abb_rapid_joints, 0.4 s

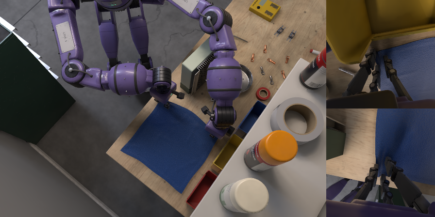R joints 109 21 -67 82 -101 95 35, 540 179 923, 0 1 -100, 73 -68 0, 13. L joints 124 66 -120 58 -56 69 -125, 718 378 923, 0 0 -100, 74 -67 0, 17. Torso joints 408. Camera 991 150 2139, -32 1 -95, 13 99 -3
T_ROB_R: MoveAbsJ [108.7,21.3,-66.9,81.5,-100.7,95.2,34.9], vmax, fine, tool0;
T_ROB_R: g_MoveTo 13.1;
T_ROB_L: MoveAbsJ [124.2,66.0,-120.3,57.7,-56.0,68.6,-124.8], vmax, fine, tool0;
T_ROB_L: g_MoveTo 16.6;
Set_torso [408.0];

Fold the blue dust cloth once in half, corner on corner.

T_ROB_R: MoveAbsJ [108.3,21.7,-67.0,80.8,-100.7,94.9,33.8], vmax, fine, tool0;
T_ROB_R: g_MoveTo 1.0;
T_ROB_L: MoveAbsJ [123.4,64.6,-119.9,56.0,-55.7,68.7,-125.0], vmax, fine, tool0;
T_ROB_L: g_MoveTo 8.7;
